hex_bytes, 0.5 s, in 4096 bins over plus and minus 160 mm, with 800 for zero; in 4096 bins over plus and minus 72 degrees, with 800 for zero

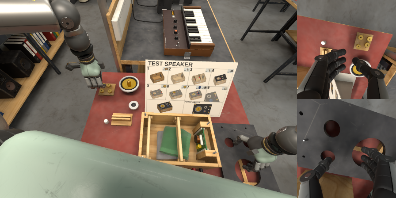R 413 605 98, 0 100 0, 29 0 -96, 76, tips 0 -48 145, 23 46 147, 0 46 147, -23 46 147. L -240 494 400, -1 100 0, -6 0 100, 16, tips 0 24 145, 23 -10 146, 0 -9 146, -23 -8 146. Base. Camera 1474, 0 85 53, 100 0 0

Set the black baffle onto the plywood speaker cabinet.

7DE79A87D7FF7FF80F6D580081A8008007F08028007F18018007F1801800800800800800800E23800800800800800800800800800800800800800800800
